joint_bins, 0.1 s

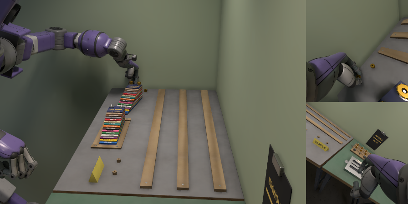R joints 131 117 -85 130 -94 67 -165, 349 -431 123, 0 0 -100, 100 0 0, 16, tips 17 25 107, 17 69 108, 6 44 74, -10 40 66. L joints 104 82 -77 99 50 -85 90, 483 534 31, 0 0 -100, -34 -94 0, 7, tips 15 -35 124, 24 -57 126, 7 -57 125, -10 -41 59. Torso joints 354. Base. Camera 706 -1086 558, -7 93 -35, 100 8 0

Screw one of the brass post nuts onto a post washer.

128 128 128 128 128 128 128 43 128 128 128 128 128 128 128 128 128 128 128 128 133 125 134 135 130 111 131 0 128 128 128 128 128 128 128 128 128 128 127 127 128 128 128 128
